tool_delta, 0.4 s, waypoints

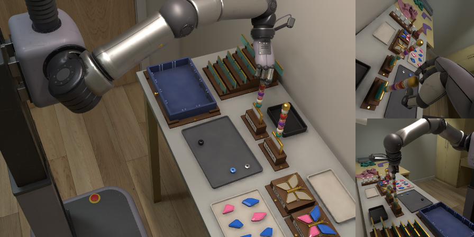R 244 879 937, 0 100 0, 1 0 -100, 19, tips 12 17 91, 14 61 92, 5 36 59, -8 35 51. Base. Camera 1088, 0 75 67, 100 0 0

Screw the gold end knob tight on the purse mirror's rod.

R499500485500500500506t501496500i499504500m500500503r500499504 B500500500
